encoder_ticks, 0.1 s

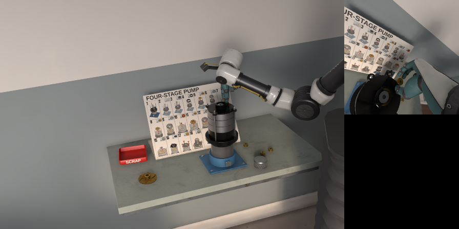R joints 29 16 86 -20 -101 64, 502 -437 283, 1 1 -100, 23 -97 -1, 26, tips 15 26 124, 24 68 126, 6 68 125, -10 40 66, -22 39 59. Torso joints 446. Base. Camera 259 943 880, 30 -85 -43, -95 -29 -9
2377,2233,3026,1816,898,2777,26,15,26,124,24,68,126,6,68,125,-10,40,66,-22,39,59,446,0,0,2048

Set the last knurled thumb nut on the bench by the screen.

2463,2195,2878,1727,807,2989,26,15,26,124,24,68,126,6,68,125,-10,40,65,-22,39,59,446,0,0,2048
